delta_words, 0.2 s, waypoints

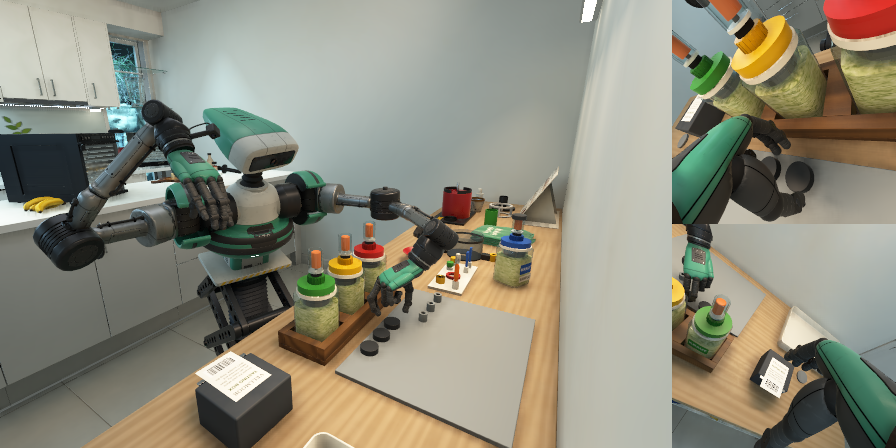R -259 172 672, 0 100 -1, 80 0 -60, 96, tips 15 -12 123, 21 106 124, 4 106 125, -13 107 122, -28 104 102. L 134 435 763, -1 100 0, 100 1 8, 55, tips 15 -12 124, 24 -81 125, 6 -82 125, -10 -40 66, -21 -39 59. Base. Camera 491, 0 27 96, 100 1 0

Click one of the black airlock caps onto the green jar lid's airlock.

R right 0 L down 4 near 1 cw 1 open 1t500500500i500500500m500500500r500500500l500499499 B500500500
